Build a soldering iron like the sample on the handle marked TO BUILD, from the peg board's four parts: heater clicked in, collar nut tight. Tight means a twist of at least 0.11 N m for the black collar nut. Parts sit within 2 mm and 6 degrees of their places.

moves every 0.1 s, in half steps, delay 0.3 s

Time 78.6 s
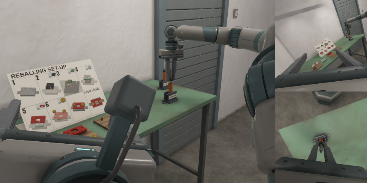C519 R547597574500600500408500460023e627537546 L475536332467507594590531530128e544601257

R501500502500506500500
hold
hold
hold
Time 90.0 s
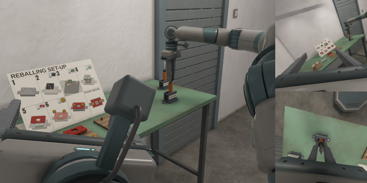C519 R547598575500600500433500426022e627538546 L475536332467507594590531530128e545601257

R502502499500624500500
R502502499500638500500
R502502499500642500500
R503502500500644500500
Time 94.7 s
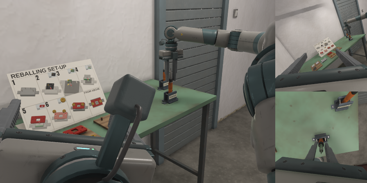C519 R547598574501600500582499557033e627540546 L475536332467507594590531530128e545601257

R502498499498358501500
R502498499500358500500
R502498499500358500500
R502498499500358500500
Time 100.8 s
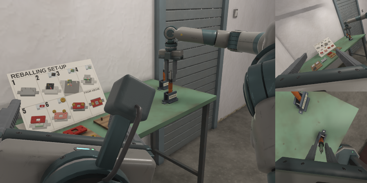C519 R547599574500600500593500463033e626540546 L475536332467507594590531530128e545601257

R502498499500358500500
R502498499500358500500
R502498499500358500500
R502498499500358500500
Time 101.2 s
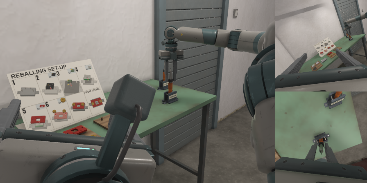C519 R547599574501600500592499539033e626540546 L475536332467507594590531530128e545601257

R502498499498358501500
R502498499498358501500
R502498499498358501500e503490500
R502498499500356500500
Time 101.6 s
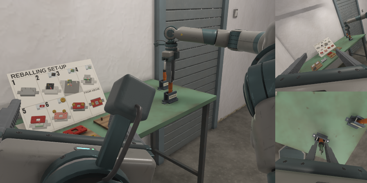C519 R547599574501600500537499593033e626540546 L475536332467507594590531530128e545601257

R502498499500356500500
R502498499500356500500
R502498499500358500500
R502498499500358500500
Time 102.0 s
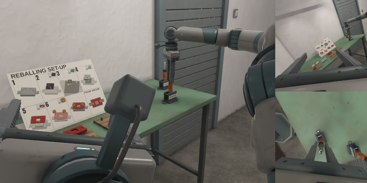C519 R547599574500600500460500591033e627538546 L475536332467507594590531530128e545601257

R502498499500358500500
R502498499500358500500
R502498499500358500500
R502498499500358500500
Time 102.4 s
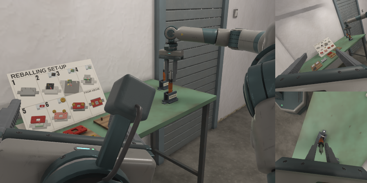C519 R547599574500600500407500536033e627538546 L475536332467507594590531530128e544601257

R502498499500358500500
R502498499500364500500
R502498499500402500500e496494501
R502498499500444500500
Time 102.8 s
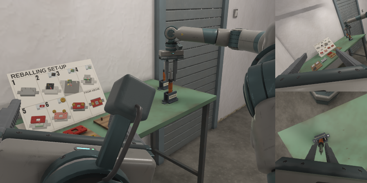C519 R547599574500600500409500459033e627539546 L475536332467507594590531530128e544601257

hold
R502498499500494500467
hold
hold
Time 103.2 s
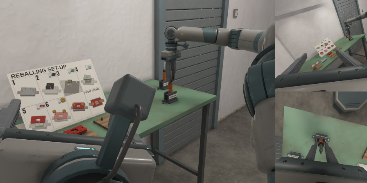C519 R547599574500600500434500425033e627538546 L475536332467507594590531530128e545601257

hold
R502498499500506500500
R502498499500544500500
R502498499500586500500
R502498499500620500500
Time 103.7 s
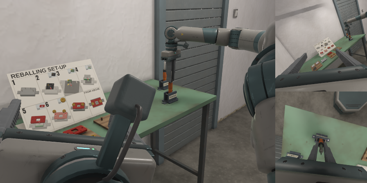C519 R547599574500600500434500424023e627538546 L475536332467507594590531530128e545601257

R502498499500636500500
R502498499500640500500
R502498499500642500500
R502498499500642500500e496496501
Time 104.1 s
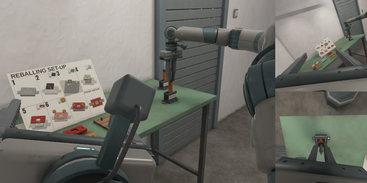C519 R547599574500600500408500461023e627538546 L475536332467507594590531530128e545601257

R502498499500642500500
R502498499500642500500
R502498499500642500500
R502498499500642500500
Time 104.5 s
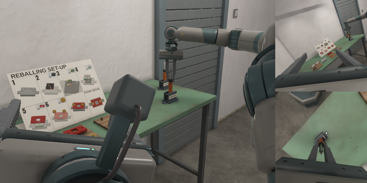C519 R547599574500600500407500537023e627538546 L475536332467507594590531530128e545601257

R502498499500642500500
R502498499500642500500
R502498499500642500500
R502498499500644500500
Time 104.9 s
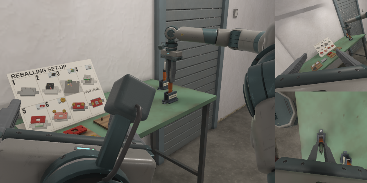C519 R547599574500600500461500592023e627539546 L475536332467507594590531530128e544601257

R502498499500644500500
R502498499500644500500e497498500
R502498499500642500500
R502498499500642500500
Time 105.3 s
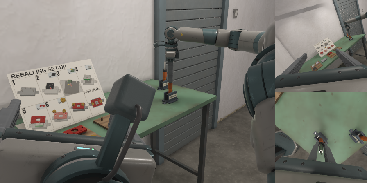C519 R547599575500600500538500593023e627540546 L475536332467507594590531530128e545601257

R502498499500642500500
R502498499500642500500
R500498497500642500500
R500498497501642502500
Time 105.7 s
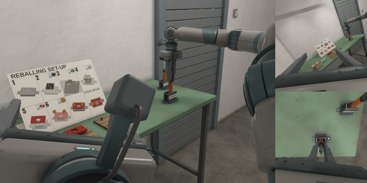C519 R547599575501600500592499539023e626540546 L475536332467507594590531530128e545601257

R500498497501642502500
R500498497501642502500
R500498497500636500500e500496500
R500498497500600500500
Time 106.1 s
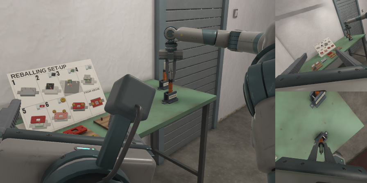C519 R547599575501600500592499462023e626541546 L475536332467507594590531530128e545601257

hold
hold
hold
hold
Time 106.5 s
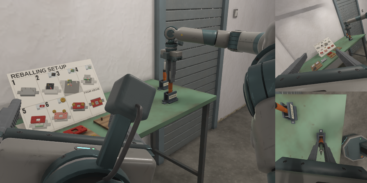C519 R547599575500600500548499412023e626540546 L475536332467507594590531530128e544601257

hold
R500498497501456502510
R500496497501412502500
R502496499500376500500
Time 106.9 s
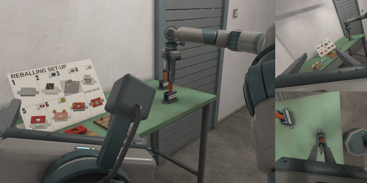C519 R547599575501600500543499410023e626540546 L475536332467507594590531530128e544601257

R503496500500362500500
R503498500500358500500
R502498499500358500500
R502498499500358500500
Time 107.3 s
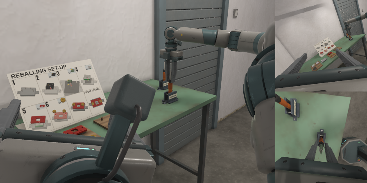C519 R547599574500600500578500438033e626540546 L475536332467507594590531530128e545601257

R502498499500358500500
R502498499500358500500
R502498499500358500500
R502498499500358500500
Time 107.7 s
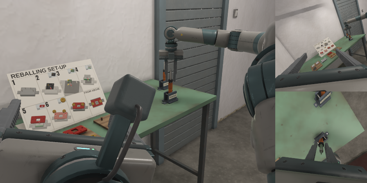C519 R547599574500600500599500511033e626540546 L475536332467507594590531530128e544601257

R502498499500358500500e500494500
R502498499500358500500
R502498499498356501500
R502498499498356501500
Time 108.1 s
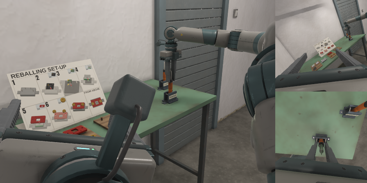C519 R547599574501600500562499578033e627540546 L475536332467507594590531530128e545601257

R502498499500358500500
R502498499500358500500
R502498499500358500500
R502498499500358500500
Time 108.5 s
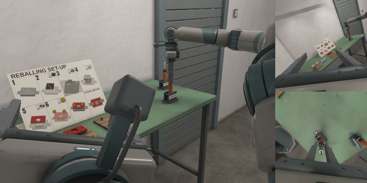C519 R547599574500600500488500599033e627539546 L475536332467507594590531530128e545601257

R502498499500358500500e498490501
R502498499500358500500
R502498499500358500500
R502498499500358500500
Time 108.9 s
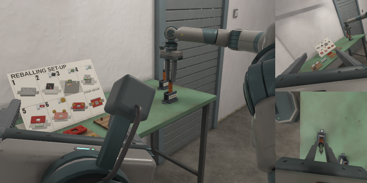C519 R547599574500600500421500561033e627539546 L475536332467507594590531530128e545601257

R502498499500358500500
R502498499500358500500
R502498499500364500500
R502498499500400500500
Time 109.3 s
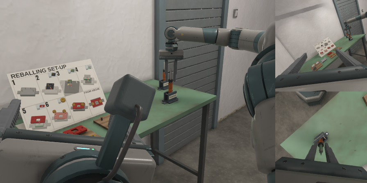C519 R547599574500600500401500487033e627538546 L475536332467507594590531530128e544601257

hold
hold
R502498499500494500467
hold
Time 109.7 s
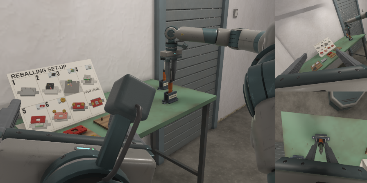C519 R547599574500600500431500428033e627538546 L475536332467507594590531530128e544601257

hold
hold
R502498499500508500500
R502498499500544500500
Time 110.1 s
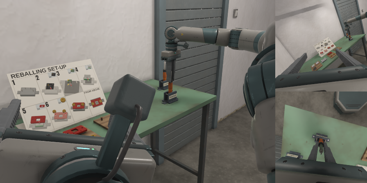C519 R547599575500600500435500424022e627538546 L475536332467507594590531530128e544601257

R502498499500586500500
R502498499500620500500
R502498499500636500500
R502498499500640500500e496496501
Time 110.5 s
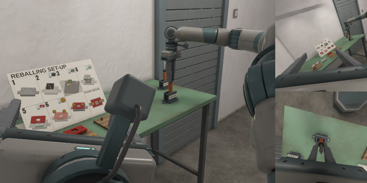C519 R547599575500600500427500432022e627538546 L475536332467507594590531530128e544601257

R502498499500642500500
R502498499500642500500
R502498499500642500500
R502498499500642500500
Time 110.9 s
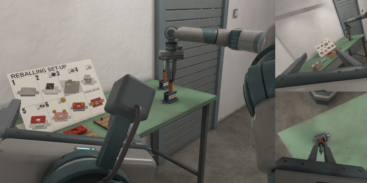C519 R547599575500600500400500498022e627538546 L475536332467507594590531530128e544601257

R502498499500642500500
R502498499500642500500
R502498499500642500500
R502498499500642500500
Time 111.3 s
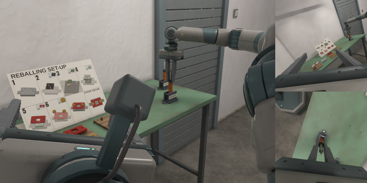C519 R547599575500600500428500570022e627539546 L475536332467507594590531530128e544601257

R502498499500642500500e493500501
R502498499500644500500
R502498499500644500500
R502498499500642500500
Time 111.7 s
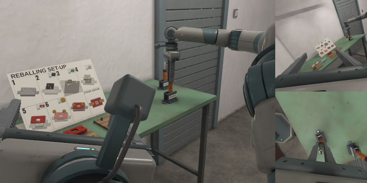C519 R547599574500600500499500600022e627540546 L475536332467507594590531530128e544601257

R502498499500642500500
R502498499500642500500
R502498499500642500500e496496501
R502498499500642500500
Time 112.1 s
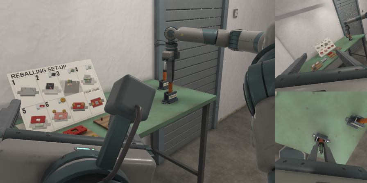C519 R547599574500600500570500571022e627540546 L475536332467507594590531530128e545601257

R502498499500642500500
R502498499500644500500
R502498499500644500500
R502498499501642502500
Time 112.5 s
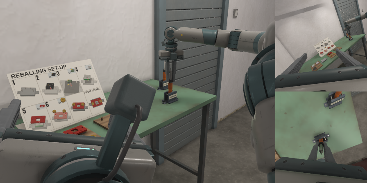C519 R547599574500600500600500501022e627540546 L475536332467507594590531530128e544601257

R502498499500634500500
R502498499500598500500
R502498499500556500500
hold
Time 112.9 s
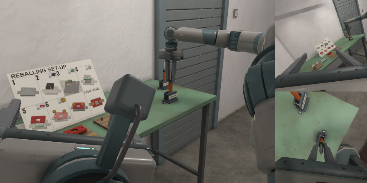C519 R547599574500600500571499429022e626541546 L475536332467507594590531530128e544601257

hold
R502498499501502502500
hold
hold
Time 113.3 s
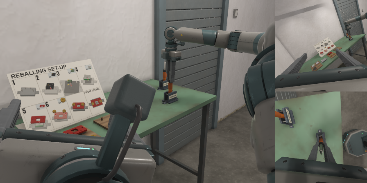C519 R547599574500600499544499410022e626541546 L475536332467507594590531530128e544601257

hold
R502498499500456500511
R502498499500412500500
R502498499500376500500
R500498500501364502500
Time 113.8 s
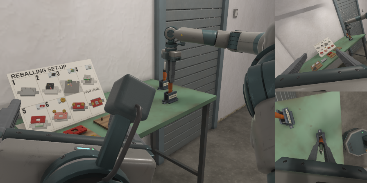C519 R547599574500600500544499410027e626541546 L475536332467507594590531530128e544601257

R500498500501360502500
R502498499500358500500e500492500
R502498499500358500500
R502498499500358500500
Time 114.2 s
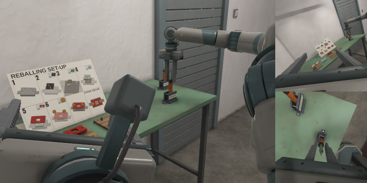C519 R547599575500600500589500454033e626541546 L475536332467507594590531530128e544601257

R502498499500358500500
R502498499500358500500
R502498499500358500500
R502498499500358500500
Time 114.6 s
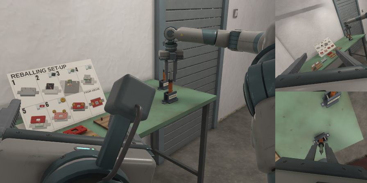C519 R547599575501600500595499531033e626540546 L475536332467507594590531530128e545601257

R502498499498358501500
R502498499498358501500
R502498499500358500500e498490501
R502498499500358500500
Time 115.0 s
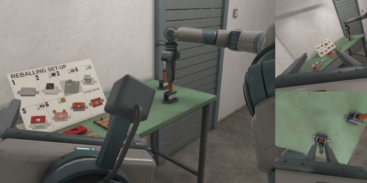C519 R547599574501600500546499589033e627540546 L475536332467507594590531530128e545601257

R502498499500358500500
R502498499500358500500
R502498499500358500500
R502498499500356500500
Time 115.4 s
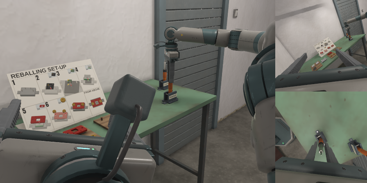C519 R547599575500600500469500595033e627539546 L475536332467507594590531530128e545601257

R502498499500356500500
R502498499500358500500
R502498499500358500500
R502498499500358500500
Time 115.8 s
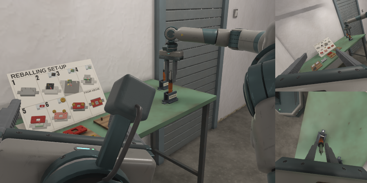C519 R547599575500600500411500545033e627539546 L475536332467507594590531530128e545601257

R502498499500358500500
R502498499500366500500
R502498499500402500500
R502498499500444500500
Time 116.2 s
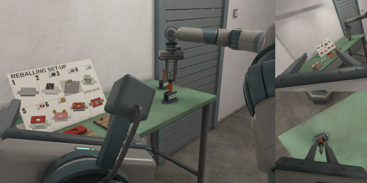C519 R547599575500600500405500468033e627539546 L475536332467507594590531530128e545601257

hold
R502498499500494500467
hold
hold
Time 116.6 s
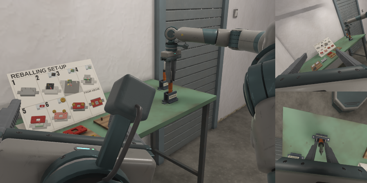C519 R547599575500600500434499425033e627539546 L475536332467507594590531530128e545601257

hold
R502498499500506500500
R502498499500544500500e496496501
R502498499500586500500
R502498499500622500500
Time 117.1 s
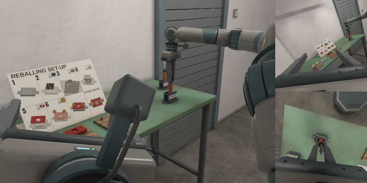C519 R547599575500600500434499425022e627539546 L475536332467507594590531530128e545601257

R502498499500636500500
R502498499500642500500
R502498499500642500500
R500498497500644500500e496496501
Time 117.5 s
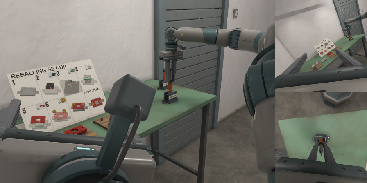C519 R547599575500600500405500470022e627539546 L475536332467507594590531530128e545601257

R500498497500644500500
R500498497500644500500
R500498497500642500500
R502498499500642500500
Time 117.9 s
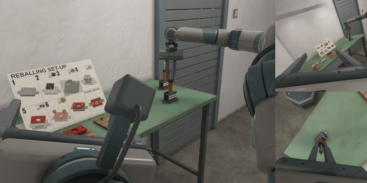C519 R547599575500600500412500547022e627539546 L475536332467507594590531530128e544601257

R502498499500642500500
R502498499500644500500
R500498500500644500500
R500498500500644500500
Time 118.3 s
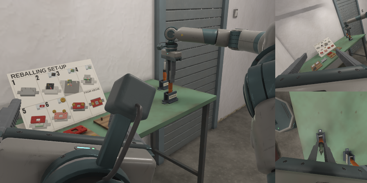C519 R547600575500600500471500596022e627539546 L475536332467507594590531530128e544601257

R500498500500644500500
R500498500500644500500e497500500
R500498500502644499500
R500498500502644499500
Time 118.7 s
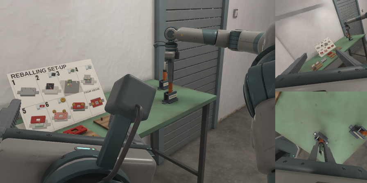C519 R547600574500600500548500588022e627540546 L475536332467507594590531530128e544601257

R500498500502644499500
R500498500502644499500
R502498499502642499500
R502498499502642499500
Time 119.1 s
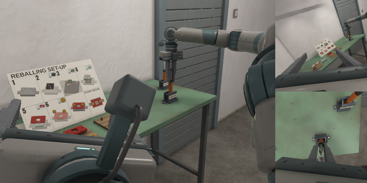C519 R547600574500600499596500527022e627540546 L475536332467507594590531530128e545601257

R502498499502640499500e496496501
R502498499502626499500
R502498499500606500500
R502498499500582500500
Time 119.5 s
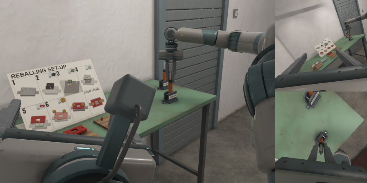C519 R547600574500600500587500450022e627541546 L475536332467507594590531530128e545601257

R502498499500562500500
R502496499500540500500
hold
hold
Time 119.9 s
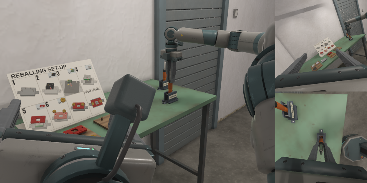C519 R547600574500600500551500414022e627541546 L475536332467507594590531530128e544601257

hold
hold
hold
hold
